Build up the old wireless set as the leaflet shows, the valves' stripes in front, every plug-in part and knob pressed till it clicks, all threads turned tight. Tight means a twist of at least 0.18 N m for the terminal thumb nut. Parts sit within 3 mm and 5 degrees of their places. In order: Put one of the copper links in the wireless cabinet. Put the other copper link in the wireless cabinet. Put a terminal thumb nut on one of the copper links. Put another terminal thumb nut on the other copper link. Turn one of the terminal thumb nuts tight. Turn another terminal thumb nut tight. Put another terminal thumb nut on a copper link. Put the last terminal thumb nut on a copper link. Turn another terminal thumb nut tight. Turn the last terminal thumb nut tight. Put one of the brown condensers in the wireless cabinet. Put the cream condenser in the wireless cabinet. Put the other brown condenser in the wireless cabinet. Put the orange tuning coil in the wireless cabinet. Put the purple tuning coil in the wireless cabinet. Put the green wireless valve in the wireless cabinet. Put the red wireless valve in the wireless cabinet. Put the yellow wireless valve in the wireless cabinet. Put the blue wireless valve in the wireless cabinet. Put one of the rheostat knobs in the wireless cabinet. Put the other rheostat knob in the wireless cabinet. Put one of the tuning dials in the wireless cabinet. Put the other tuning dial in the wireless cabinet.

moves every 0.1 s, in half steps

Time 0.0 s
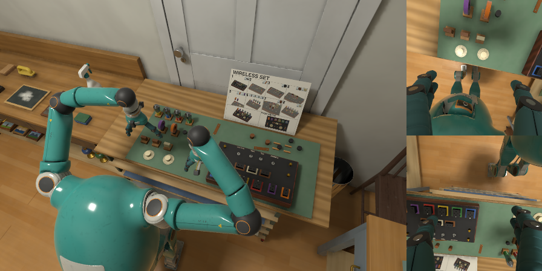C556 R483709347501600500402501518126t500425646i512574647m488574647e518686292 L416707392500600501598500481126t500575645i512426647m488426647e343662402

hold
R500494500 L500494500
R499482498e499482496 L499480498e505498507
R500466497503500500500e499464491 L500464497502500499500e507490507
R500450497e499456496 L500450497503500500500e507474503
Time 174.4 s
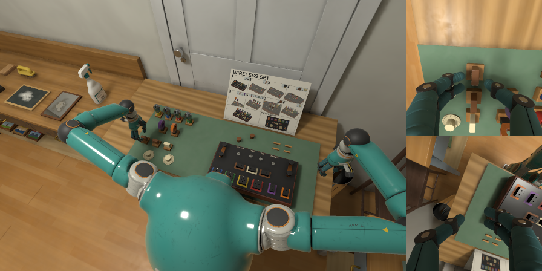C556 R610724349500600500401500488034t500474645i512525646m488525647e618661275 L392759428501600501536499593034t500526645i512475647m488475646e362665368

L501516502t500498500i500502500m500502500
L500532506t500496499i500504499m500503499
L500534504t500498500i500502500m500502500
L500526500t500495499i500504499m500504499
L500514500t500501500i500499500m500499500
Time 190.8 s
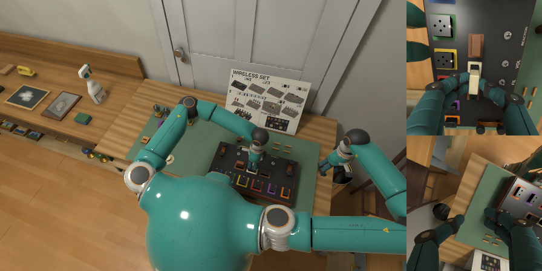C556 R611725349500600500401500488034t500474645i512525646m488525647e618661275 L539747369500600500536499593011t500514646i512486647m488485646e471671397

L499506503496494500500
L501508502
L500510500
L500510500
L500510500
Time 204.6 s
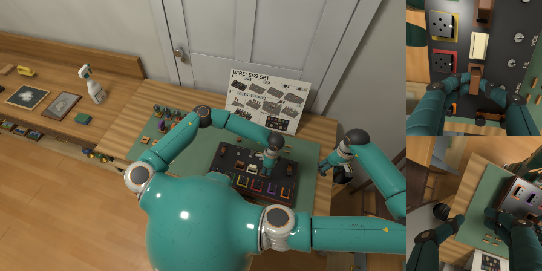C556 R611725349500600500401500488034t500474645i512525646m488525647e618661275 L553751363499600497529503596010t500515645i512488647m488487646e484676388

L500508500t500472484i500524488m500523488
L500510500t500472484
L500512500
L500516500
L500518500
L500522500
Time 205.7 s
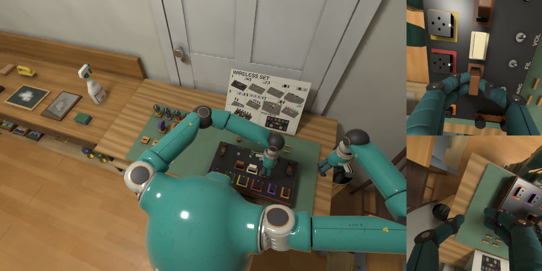C556 R611725349500600500401500488034t500474645i512525646m488525647e618662275 L553752363499600497529503596010t500514644i512488646m488487646e484677388

hold
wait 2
Rt500502500i500498500m500498500 L500502500t500476488i500521491m500519492
Rt500503500 Lt500490496i500509497m500508497
Rt500508498i500494499m500494499 L500500500t500501500i500499500m500499500
Rt500503500i500498500m500498500 L500498500t500502500i500498500m500498500
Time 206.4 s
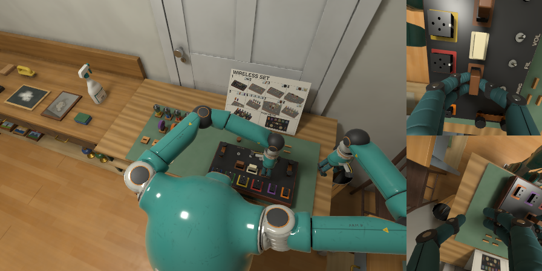C556 R611725349500600500401500488030t500476645i512524646m488523647e618661275 L553752363500600497529503596011t500515644i512488646m488486646e484676388

Rt500499500m500500501 L500482500t500503500i500497500m500497500
Ri500501501m500502501 L498460501t500503500i500497500m500497500
Rm500501500 L485440506t500506500i500492500m500495500
L467432510i500493500m500495501
L442436522500500500500t500504501
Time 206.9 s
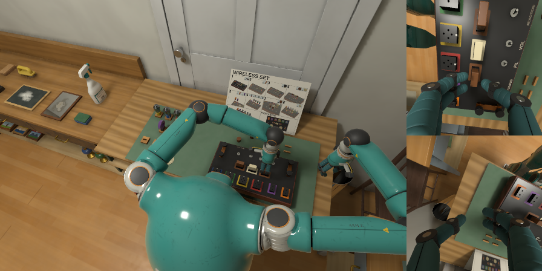C556 R611725349500600500401500488029t500477645i512522647m488522647e618661275 L551742364500600497529503596022t500521645i512481647m488481646e480669391

L419446530
L404458536500500500500m500498500
L398470536
L396478537500500500500m500499500
R500500500 L395482539501500502500
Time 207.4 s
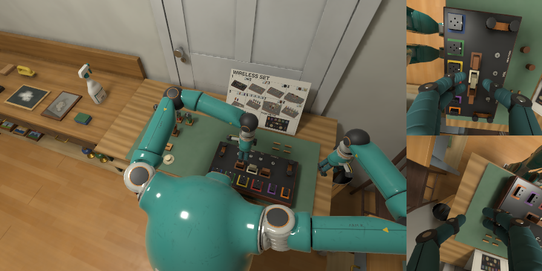C556 R611725349500600500401500488029t500476645i512522647m488522647e618661275 L525730374501600498529501596029t500523645i512478647m488478647e455661402

L395486539501500502500
L395490539
L397492539501500502500
L397492539
L396496537500500500500e384494486
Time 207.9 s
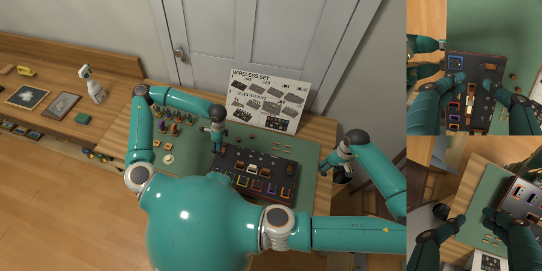C556 R611725349500600500401500488029t500476645i512522647m488522647e618661275 L499727384501600499529500596029t500523645i512478647m488477647e424659405

L396496537
L404498534
L418500531501500502500
L433500525
L449500519
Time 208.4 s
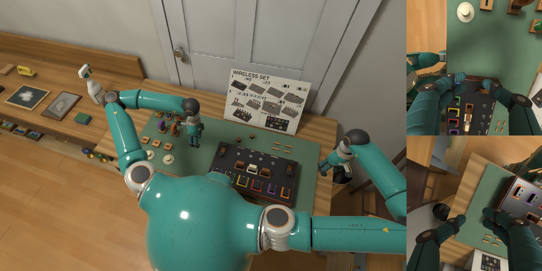C556 R611725349500600500401500488029t500476645i512522647m488522647e618661275 L474726393501600500529500596029t500523645i512478647m488477647e397659398

L474500510
L491500504
hold
hold
B500500501
B501504508
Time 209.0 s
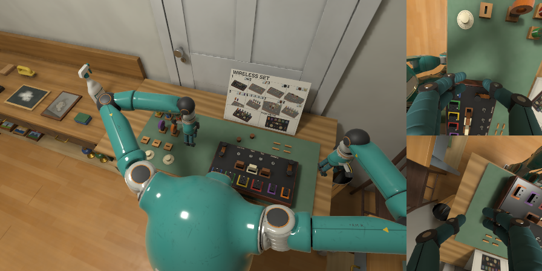C556 R611725349500600500401500488029t500476645i512522647m488522647e618661275 L469726395501600500529500596029t500523645i512478647m488477647e394660396

B502511522
B503518538
B504524552
B504529562
B504532568
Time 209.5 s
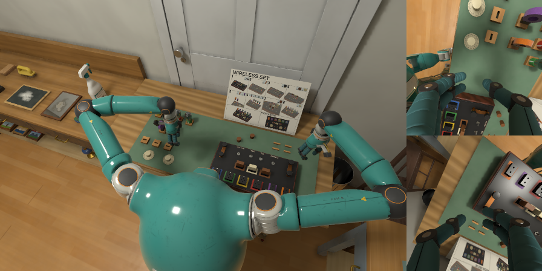C556 R592725373500600500404500473029t500476645i512522647m488522647e611661301 L445726397500600500514500599029t500523645i512478647m488477647e371660386

B505533570
B505533569
B504531565
B503526556
B503520545
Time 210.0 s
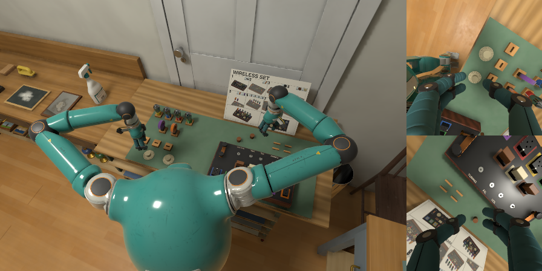C556 R555725405500600500413500450029t500476645i512522647m488522647e591661340 L406726392501600500490500599029t500523645i512478647m488477647e337660364

B502514530
B501506514
hold
hold
hold
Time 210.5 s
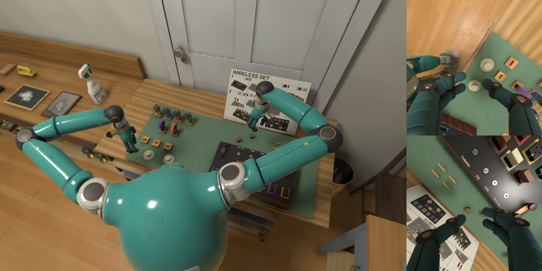C556 R546725411500600500416500445029t500476645i512522647m488522647e585661347 L399726389501600500484500599029t500523645i512478647m488477647e331660357

hold
hold
hold
hold
R475500508500486500500 L476498498
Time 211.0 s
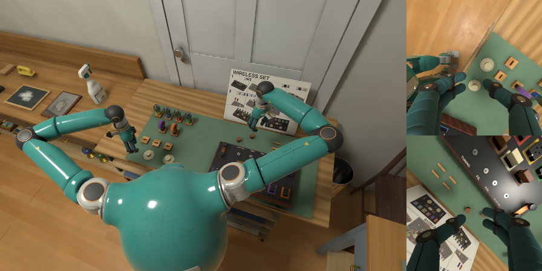C556 R546725410500600500416500445029t500476645i512522647m488522647e585661347 L399726389501600500484500599029t500523645i512478647m488477647e331660357

R444500515500470500500 L450498495
R420500520500458500500 L434498494
R407500523500452500500 L433500491
R397502528500444500500 L442500492
R388504531500440500500 L456500496
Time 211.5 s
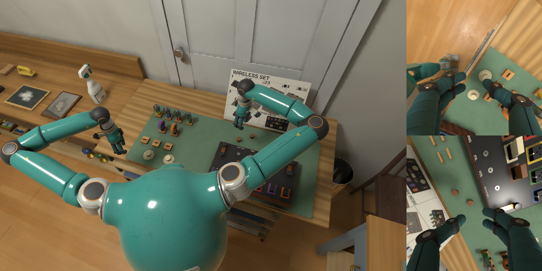C556 R525725416500600500444500417029t500476645i512522647m488522647e579666364 L383726388501600500484500599029t500523645i512478647m488477647e323660343

R382504531500438500500e437516590 L476500500
R378504530500434500500e425512589
R380506531500436500500
R380510531500436502500
R382510531502436502500
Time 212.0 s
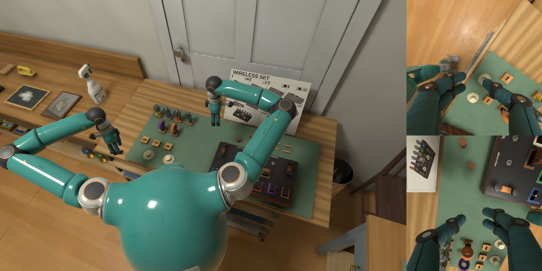C556 R493727424500600499500499400029t500476645i512522647m488522647e558670388 L380726388500600500484500599029t500523645i512478647m488477647e322660341

R380510531502434502500
R382514531502436500500
R382518531500436500500
R384522531500436500500
R387526529502436502500
